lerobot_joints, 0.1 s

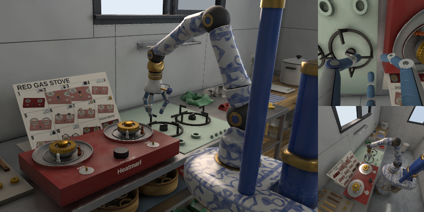R joints -1 19 -2 106 1 54 -60, 495 -3 123, 2 1 -100, 53 85 2, 53, tips 0 -35 147, 30 17 146, -30 17 146. Torso joints 463. Base. Camera -426 924 576, 66 -69 -31, -71 -70 4
{"j1.pos": -1.0, "j2.pos": 19.0, "j3.pos": -2.0, "j4.pos": 105.9, "j5.pos": 1.3, "j6.pos": 54.0, "j7.pos": -59.7, "grip.pos": 37, "thumb_x.pos": 0.0, "thumb_y.pos": -34.8, "thumb_z.pos": 146.6, "index_x.pos": 29.9, "index_y.pos": 17.0, "index_z.pos": 146.3, "middle_x.pos": -30.0, "middle_y.pos": 17.0, "middle_z.pos": 146.4, "t1.pos": 463.2, "forward.pos": 0.0, "left.pos": 0.0, "turn_left.pos": 0.0}

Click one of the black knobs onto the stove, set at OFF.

{"j1.pos": 2.8, "j2.pos": 21.9, "j3.pos": -4.2, "j4.pos": 104.5, "j5.pos": 2.1, "j6.pos": 53.0, "j7.pos": -60.1, "grip.pos": 37, "thumb_x.pos": 0.0, "thumb_y.pos": -34.9, "thumb_z.pos": 146.6, "index_x.pos": 30.0, "index_y.pos": 17.1, "index_z.pos": 146.2, "middle_x.pos": -30.1, "middle_y.pos": 17.0, "middle_z.pos": 146.3, "t1.pos": 463.2, "forward.pos": -0.1, "left.pos": 0.1, "turn_left.pos": 0.0}
